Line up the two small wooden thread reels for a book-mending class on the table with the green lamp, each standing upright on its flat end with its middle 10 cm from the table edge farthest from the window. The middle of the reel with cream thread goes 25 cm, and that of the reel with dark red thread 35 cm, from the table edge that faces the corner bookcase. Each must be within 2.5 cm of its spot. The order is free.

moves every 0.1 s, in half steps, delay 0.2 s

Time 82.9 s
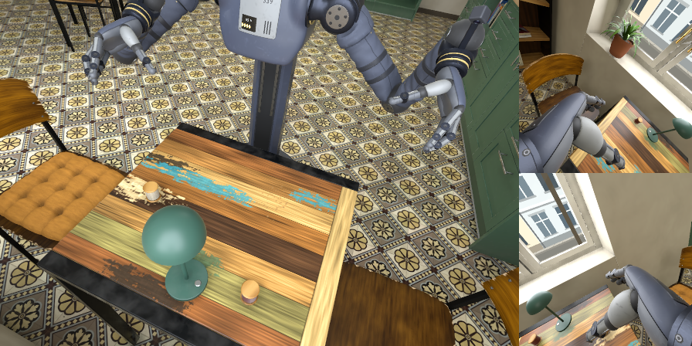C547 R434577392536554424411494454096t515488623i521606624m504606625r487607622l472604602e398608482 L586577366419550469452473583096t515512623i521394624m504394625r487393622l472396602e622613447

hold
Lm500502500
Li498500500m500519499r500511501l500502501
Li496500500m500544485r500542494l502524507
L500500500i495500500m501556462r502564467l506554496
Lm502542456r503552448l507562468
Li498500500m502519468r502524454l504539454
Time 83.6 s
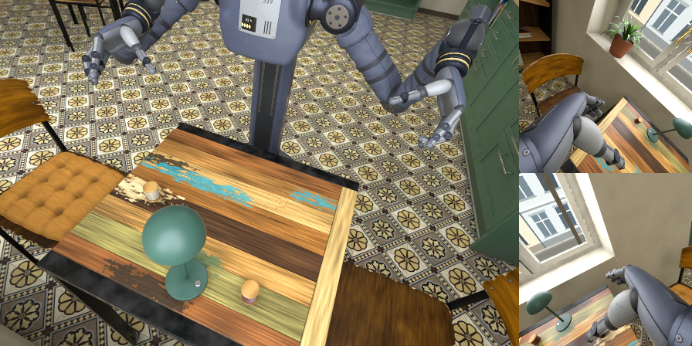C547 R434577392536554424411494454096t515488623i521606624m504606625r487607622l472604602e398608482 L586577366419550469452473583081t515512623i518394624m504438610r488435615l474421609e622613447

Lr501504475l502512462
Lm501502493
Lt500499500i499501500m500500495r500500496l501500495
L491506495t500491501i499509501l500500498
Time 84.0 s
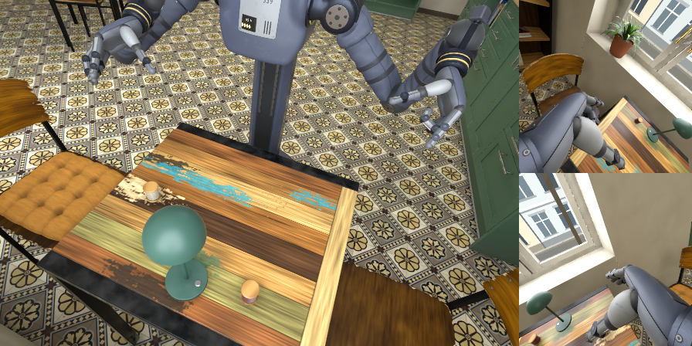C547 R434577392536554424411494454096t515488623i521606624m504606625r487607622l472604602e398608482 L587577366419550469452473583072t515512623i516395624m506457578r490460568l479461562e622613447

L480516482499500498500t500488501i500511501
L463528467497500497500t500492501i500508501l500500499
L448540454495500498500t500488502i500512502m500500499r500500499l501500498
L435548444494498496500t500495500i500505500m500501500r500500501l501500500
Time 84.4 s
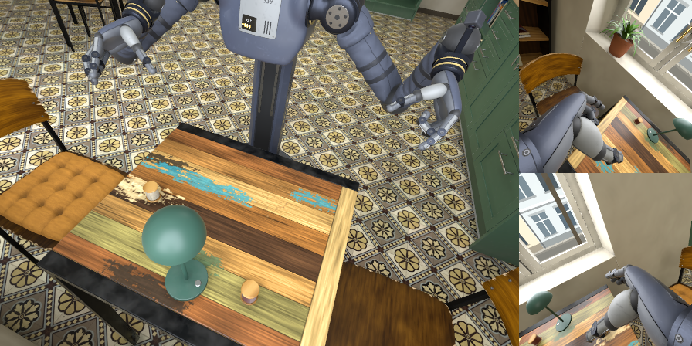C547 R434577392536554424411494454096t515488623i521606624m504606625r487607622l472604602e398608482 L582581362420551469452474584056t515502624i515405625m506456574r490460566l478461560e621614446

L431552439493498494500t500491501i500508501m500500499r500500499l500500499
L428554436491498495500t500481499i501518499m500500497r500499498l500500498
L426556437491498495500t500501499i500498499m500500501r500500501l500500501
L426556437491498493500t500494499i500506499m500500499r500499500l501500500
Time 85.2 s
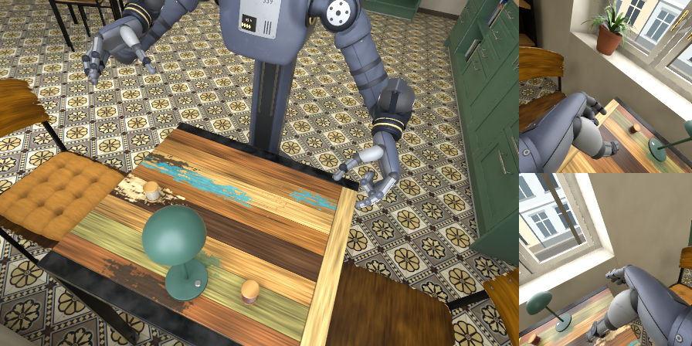C547 R434577392536554424411494454096t515488623i521606624m504606625r487607622l472604602e398608482 L552604335425554462449488585043t515493624i515413625m506457574r490459566l479461559e608620434

L427556434491498493500
L428556436491498493500
L427558439493498494500
L432554443494498496500
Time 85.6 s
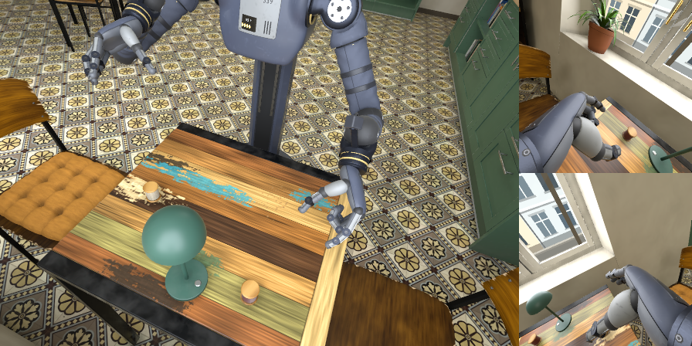C547 R434577392536554424411494454096t515488623i521606624m504606625r487607622l472604602e398608482 L536616321427555459448495585048t515496624i515410625m506457574r490459566l478461559e593625426

L442548450495498498500
L458540463497498497500
L472532477
L485518489
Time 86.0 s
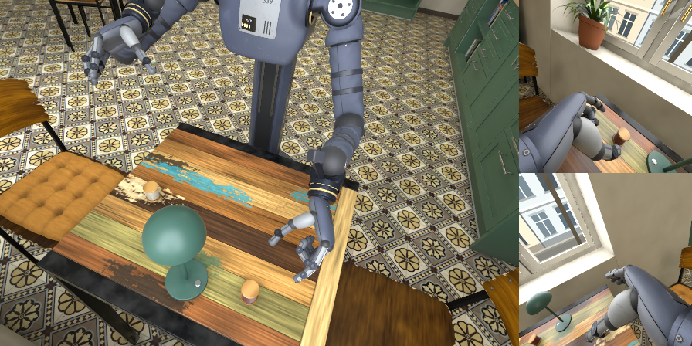C547 R434577391536554424411494454096t515488623i521606624m504606625r487607622l472604602e398608482 L524627310429556456447500585048t515496624i515410625m506457574r490459566l478461559e580626421

L494508496
hold
hold
L500500500t500499500i500502500
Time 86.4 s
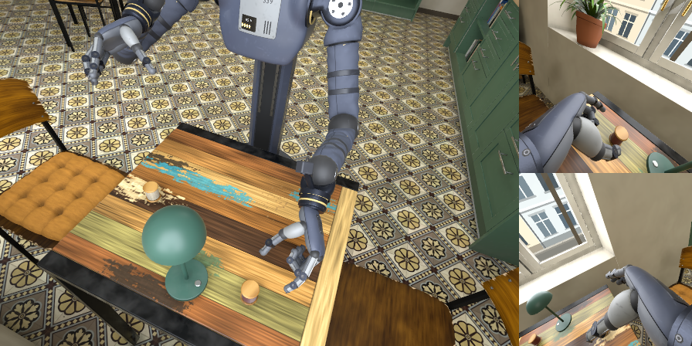C547 R434577392536554424411494454096t515488623i521606624m504606625r487607622l472604602e398608482 L522630309429556456447500585048t515496624i515410625m506457574r490459566l478461559e577626421

L492508497t500495500i500506500
L484518491
L474530484t500495500i500506500
L467538481498502501500t500495500i500506500
L465540482e472496489
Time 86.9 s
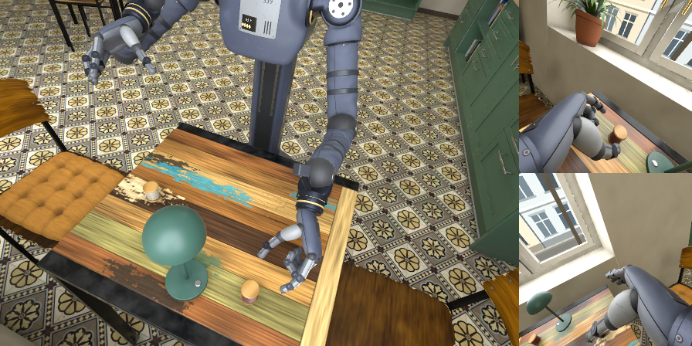C547 R434577392536554424411494454096t515488623i521606624m504606625r487607622l472604602e398608482 L519632307430556456447500585041t515492624i515415625m506457574r490459566l478461559e574626420

L470536484t500496500i500505500e472494489
L478526487t500497500i500505500e475496491
L484518491t500497500i500505500e483498494
L491508495t500496500i500505500
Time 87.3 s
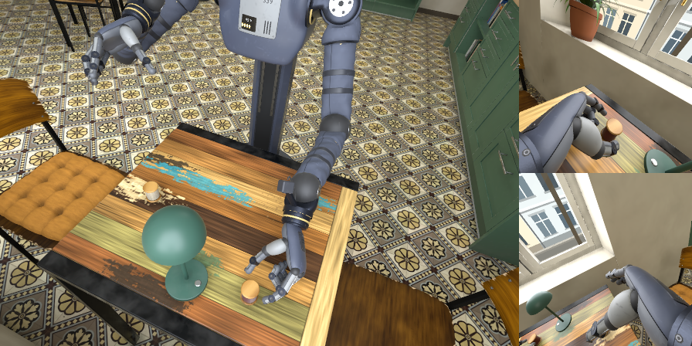C547 R434577391536554424411494454096t515488623i521606624m504606625r487607622l472604602e398608482 L512640303429555456448500585033t515487624i515422625m506457574r490459566l478461559e568625418

Lt500496500i500505500
Lt500496500i500504500
Lt500496500i500504500
Lt500496500i500504500
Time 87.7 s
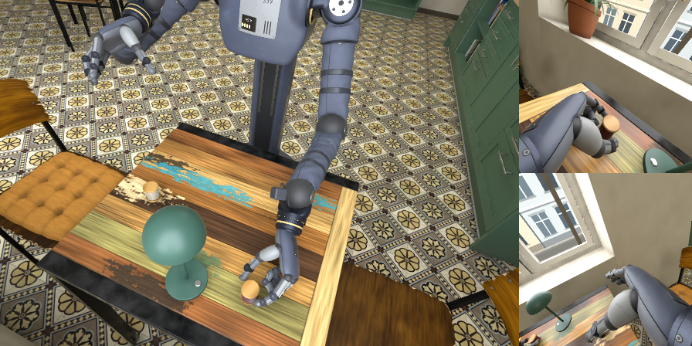C547 R434577392536554424411494454096t515488623i521606624m504606625r487607622l472604602e398608482 L511642302429555456448500585026t515483624i516428625m506457574r490459566l478461559e567625417

Lt500496500i500504500
Lt500496500i500504500
Lt500496500i500505500
Lt500496500
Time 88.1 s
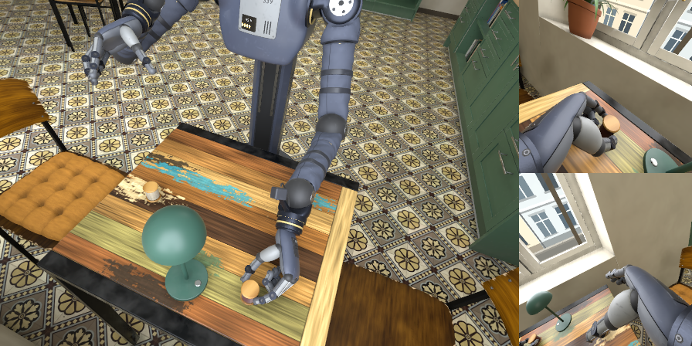C547 R434577392536554424411494454096t515488623i521606624m504606625r487607622l472604602e398608482 L511642302429555456448500585020t515479624i516432625m506457574r490459566l478461559e567625417

Lt500499500i500501500
Lt500495499i500505498m500500499r500500499l501500499
L500498500t500493499i500507498m500500497r500500497l501500497
L500484504t500492498i500508498
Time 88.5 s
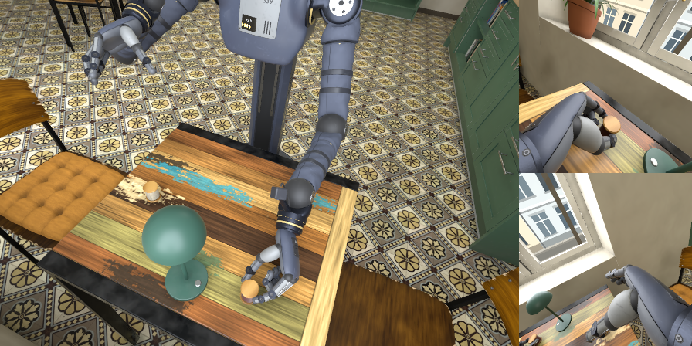C547 R434577392536554424411494454096t515488623i521606624m504606625r487607622l472604602e398608482 L511642302429555456448500585017t515477625i516434626m506456574r490459566l478461559e567625417

L498468507m500500497r500500497
L499466513m500500497r500500497l500500498
L500472515m500500497l500500498
L500486511m500500497r500500497l500499498
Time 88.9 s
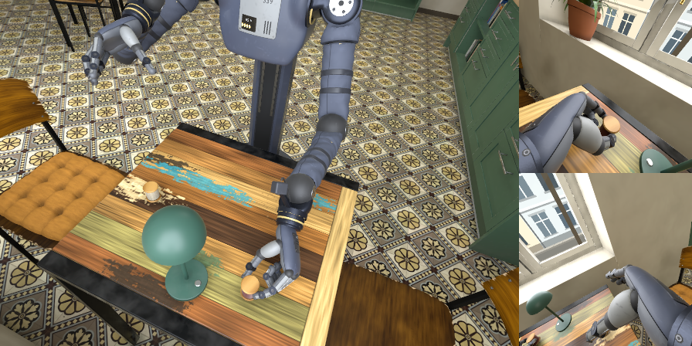C547 R434577392536554424411494454096t515488623i521606624m504606625r487607622l472604602e398608482 L511637304429555456448500585016t515476624i515434625m506456570r490460562l479461556e567625418

L500494504
Lm500500497r500499497l500499498
hold
L499500503
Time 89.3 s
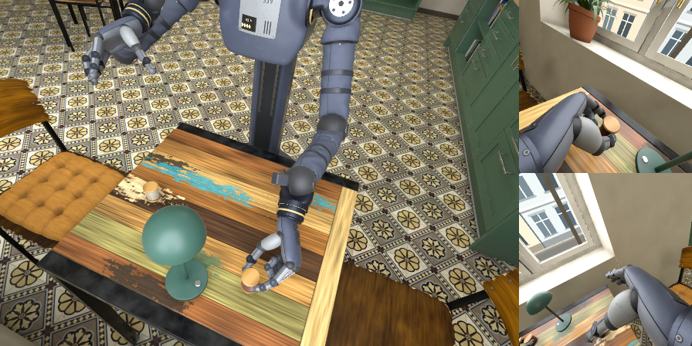C547 R434577391536554424411494454096t515488623i521606624m504606625r487607622l472604602e398608482 L511635305429555456448500585016t515476624i515434625m506456567r490460559l479460554e568626418

L497498519500502500500i501508498m500499498r500499499l500499499
L496498538500506500500
L495498564500510500500
L490496585500514500500
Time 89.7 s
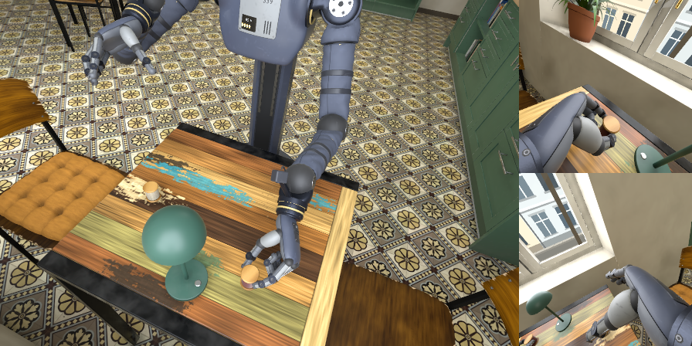C547 R434577391536554424411494454096t515488623i521606624m504606625r487607622l472604602e398608482 L510635310428555457449500586016t515476624i515434625m506455564r490458558l478459552e569628421

L489494599500518500500e553520552
L488494606501522502500e562514553
L488496608501524502500e563508552
L488496608500526500500
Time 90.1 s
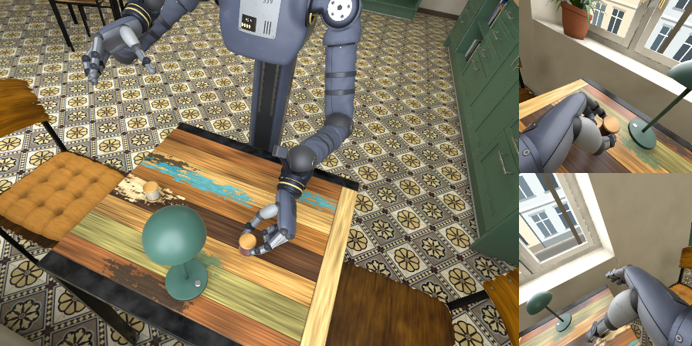C547 R434577392536554424411494454096t515488623i521606624m504606625r487607622l472604602e398608482 L508634330424555467460500592016t515476624i515434625m506455564r490458558l478459552e579632432

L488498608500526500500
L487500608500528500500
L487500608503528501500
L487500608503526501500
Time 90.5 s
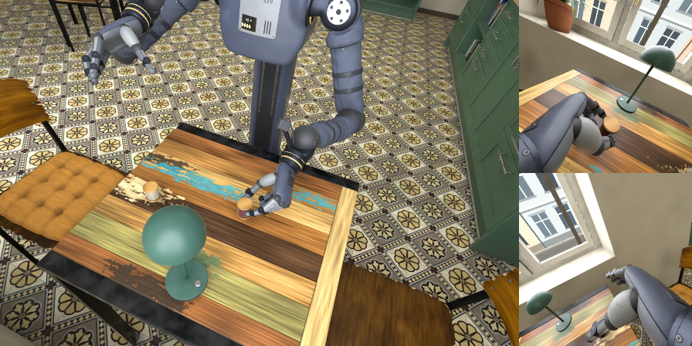C547 R434577392536554424411494454096t515488623i521606624m504606625r487607622l472604602e398608482 L505633354419555481478501597016t515476624i515434625m506455564r490458558l478459552e592632443

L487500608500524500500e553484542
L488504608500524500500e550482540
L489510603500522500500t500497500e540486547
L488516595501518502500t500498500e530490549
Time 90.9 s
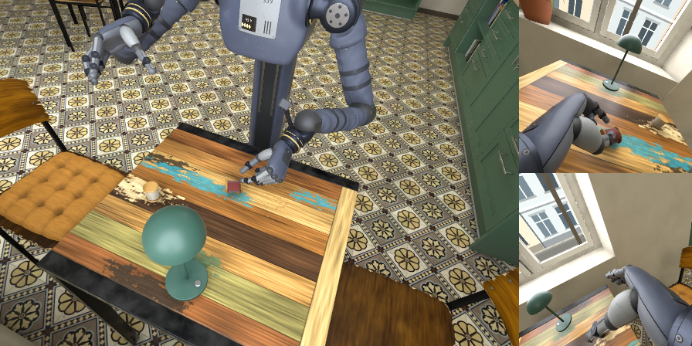C547 R434577392536554424411494454096t515488623i521606624m504606625r487607622l472604602e398608482 L502634378417555496495500600007t515470623i516441624m507455564r490458558l478459552e602630453

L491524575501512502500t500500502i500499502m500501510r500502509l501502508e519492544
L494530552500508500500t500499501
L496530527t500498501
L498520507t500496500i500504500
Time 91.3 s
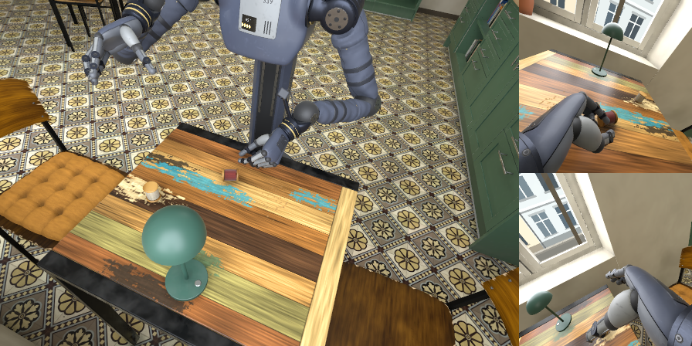C547 R434577392536554424411494454096t515488623i521606624m504606625r487607622l472604602e398608482 L501638395417555504505500600006t515469624i516440625m507457571r490460564l479461558e607628463

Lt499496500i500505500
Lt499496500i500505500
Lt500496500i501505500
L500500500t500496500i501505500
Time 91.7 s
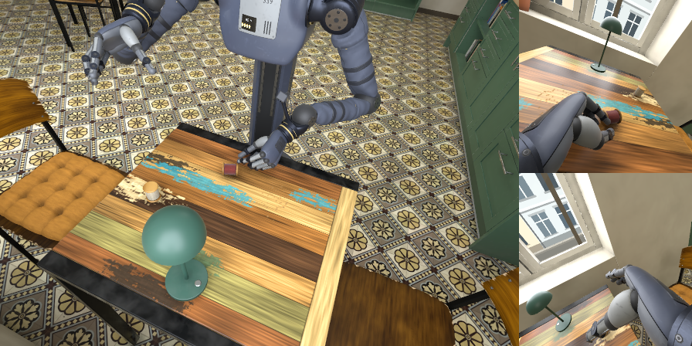C547 R434577391536554424411494454096t515488623i521606624m504606625r487607622l472604602e398608482 L500641396417555505506500600000t515465624i516445626m507456574r490460566l479461560e607628464

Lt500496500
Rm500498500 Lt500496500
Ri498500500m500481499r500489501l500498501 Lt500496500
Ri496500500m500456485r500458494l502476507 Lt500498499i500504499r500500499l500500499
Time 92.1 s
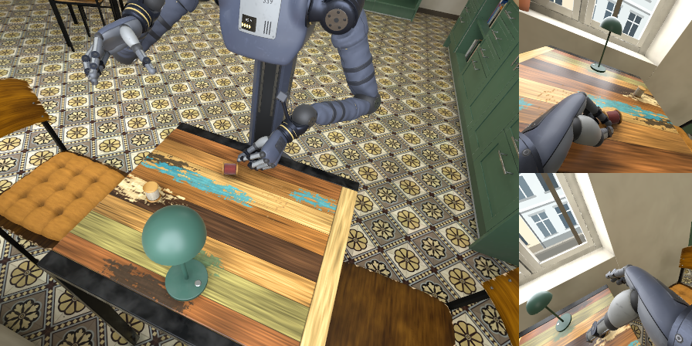C547 R434577392536554424411494454096t515488623i521606624m504606625r487607622l472604602e398608482 L500641396417555505506500600000t515461624i517448626m507456574r490460566l479461560e607628464

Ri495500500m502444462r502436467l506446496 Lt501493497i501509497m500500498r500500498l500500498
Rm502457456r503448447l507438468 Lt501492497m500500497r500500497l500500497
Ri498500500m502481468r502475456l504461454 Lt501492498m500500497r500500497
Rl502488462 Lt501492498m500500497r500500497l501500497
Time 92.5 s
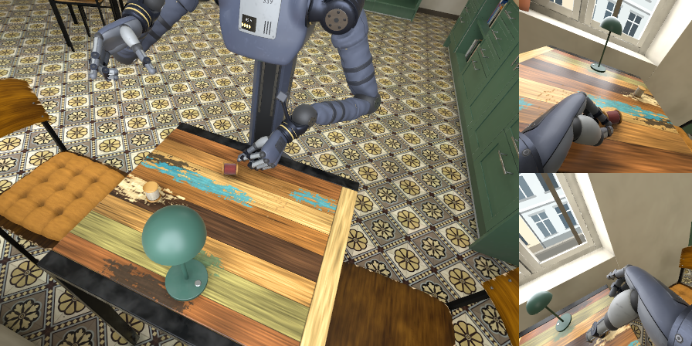C547 R434577392536554424411494454073t515488623i516605624m505548592r489543592l477551599e398608482 L500641396417555505506500600000t515461624i517450625m507456572r490460565l479461558e607628464

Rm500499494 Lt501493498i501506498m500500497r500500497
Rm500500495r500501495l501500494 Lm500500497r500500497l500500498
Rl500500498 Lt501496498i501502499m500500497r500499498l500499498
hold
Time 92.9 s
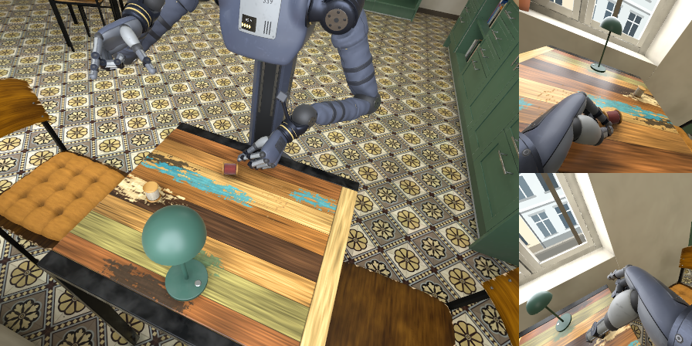C547 R434577392536554424411494454072t515488623i516605624m506543576r490540570l479539561e398608482 L500641396417555505506500600000t515461624i517450625m507456568r491460561l479461555e607628464

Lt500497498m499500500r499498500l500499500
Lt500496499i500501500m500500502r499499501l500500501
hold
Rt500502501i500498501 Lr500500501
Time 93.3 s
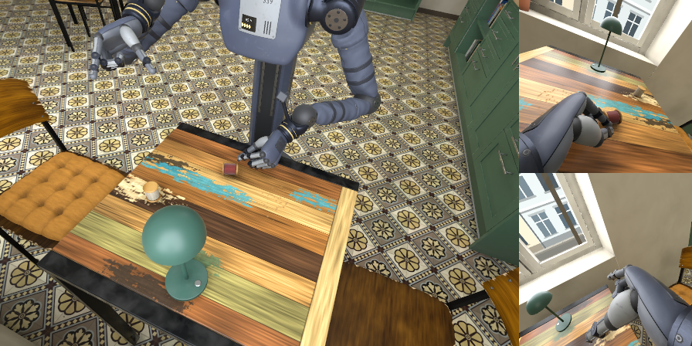C547 R434577392536554424411494454072t515488623i516605624m506544574r490540567l478539560e398608482 L500641396417555505506500600000t515462624i518451625m506456567r490459560l479459555e607628464

R508510499500496500500t500510501i499490501 L510490498500498500500t500502500i499494501m500500501r500500501l500501501
R521524498501490502500t500512501i499489501 L521476494500494500500t500520501i498477503m500500503r500500502l500501502
R535540497503480503500t500514501i500488501 L535462480500490500500t500534501i498466502m500500505r500499503l501502503
R546552497503470503500i500494500 L546452463499484498500t500532499i499467500m500500505r500500502l501501503
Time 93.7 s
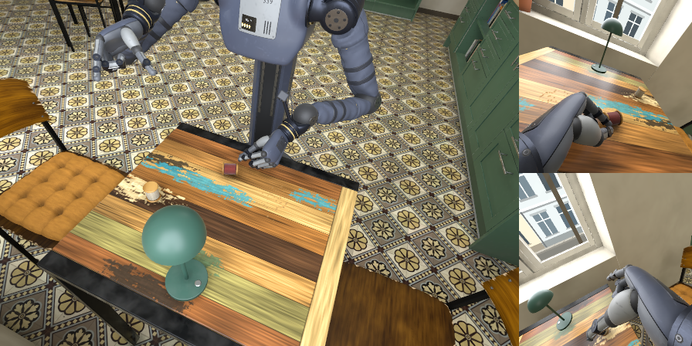C547 R436580391538555425413494451061t515494624i515596625m506544574r490540567l478539560e399609484 L503639395417555503504500600000t515465625i517446626m506456570r490459562l478460556e608627465

R550558496505466502500t500504499i500496500 L553448449501478497500t500520499i500481498r500500502
R547556494505464502500t500497499 L557448437502474499500i500487497
R545550493503464503500t500505500i501488500m500500498r500500498l501500499 L557450431500472500500i500493498r500500501l500499501
R543548494503464503500t500501500i500497500m501500500r500500499l501500500e489494517 L555452427499472498500r500501501e493502466
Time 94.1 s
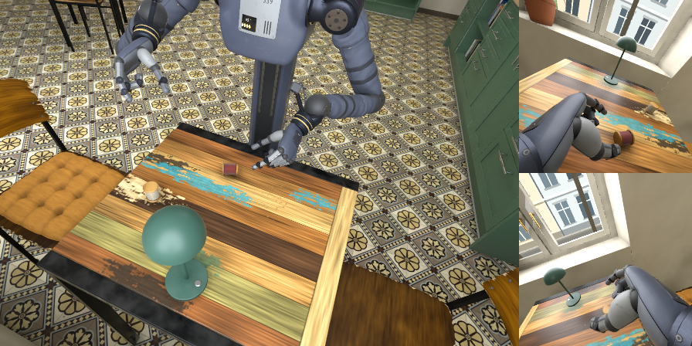C547 R447591391553558438427494431048t515503625i515590625m506544574r490540567l478539560e399612490 L514628384418556491488499599046t515496625i516415627m506456574r490459565l479462559e610626462

R541548495506464504500t500511499i500490500m500500498r500500498l500500498 L553454426499472498500t500499500e492502458
R540548493506464504500t500498499i500507500m500500501r500500501l500500501 L553456426499474498500r500501501
R540548493503464503500i500506500 L547462432499478498500
R541546495503464503500r500500501l500500501 L539468442500482500500
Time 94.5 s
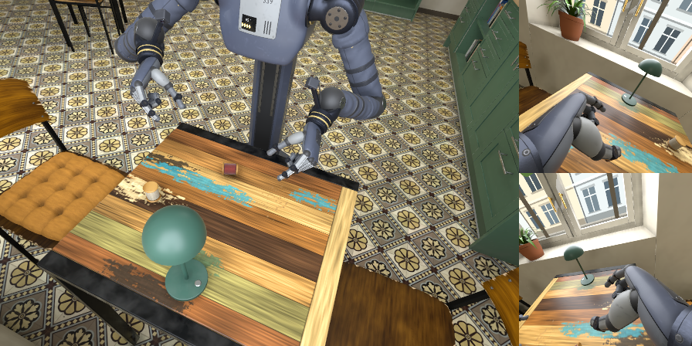C547 R457602390566562457449495414038t515510625i515582626m506544573r490540565l479539559e397611492 L526618367422557474469500595049t515497624i516410626m506456574r490460566l479461560e608626454

R543546494504464505500 L530476456500488500500
R545548493506464504500 L521484470499492498500
R548552492505464502500 L511492485
R551556493503464503500 L504496494500498500500
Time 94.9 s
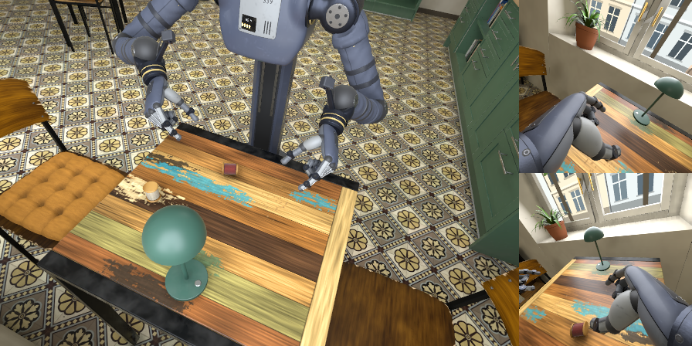C547 R467613389573565478474497404047t515504624i515589625m506544574r490540566l478539560e397610488 L533612357425557467460500591048t515496624i516410626m506456574r490460566l479461560e607626447

R551556493503466503500 L500498500
R549554494503472503500
R539542495503482503500
R528530500501492502500
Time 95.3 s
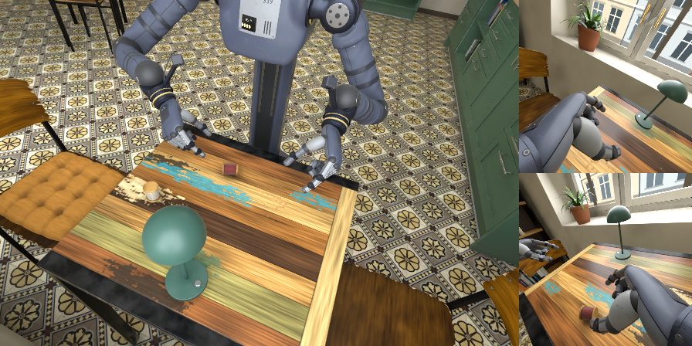C547 R478625389575566498498499400047t515504624i515589625m506544574r490540566l478539560e401611481 L533612356425557466459500591048t515496624i516410626m506456574r490460566l479461560e607626447

R515516500
R504506500500500500500
hold
hold
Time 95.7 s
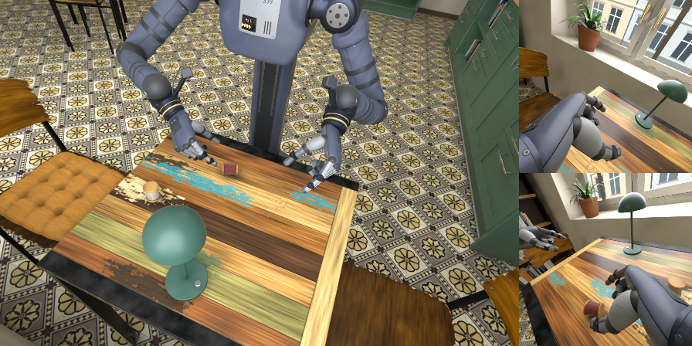C547 R482629388574567501502500400047t515504624i515589625m506544574r490540566l478539560e403612479 L533612357425557466459500591048t515496625i516410626m506456574r490460566l479461560e607626447

R506510500t500506500i500495500
R513524501 L500500500
R522538500t500506500i500495500
R526546501t500505500i500495500
R526546501t500504500i500495500
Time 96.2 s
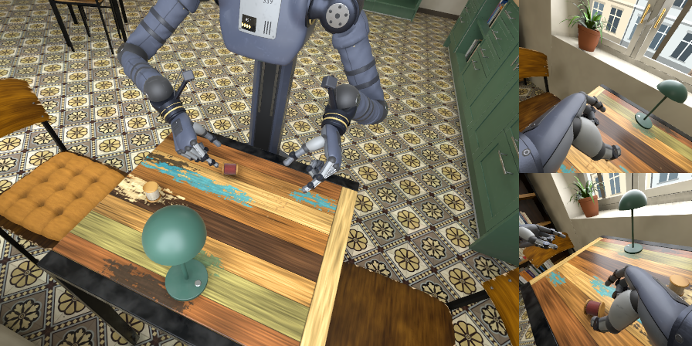C547 R484633388574567501502500400040t515509624i515585625m506544574r490540566l478539560e405615480 L533612356425557466459500591048t515496624i516410626m506456574r490460566l479461560e607626447

R524542501t500504500i500495500
R518534502t500503500i500495500
R513522501t500503500i500495500
R506510500t500504500i500495500
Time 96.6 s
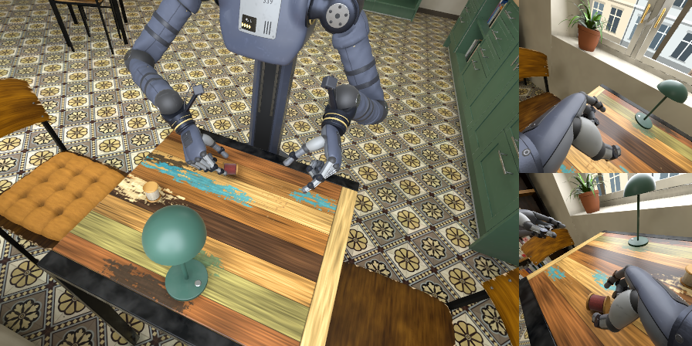C547 R489642389574567502502500400033t515514624i515579625m506544574r490540566l478539560e410619480 L533612356425557466459500591048t515496624i516410626m506456574r490460566l479461560e607626447

R502504499t500504500i500495500
Rt500504500i500495500
R500500500500498500500t500504500i500495500
Rt500504500i500495500
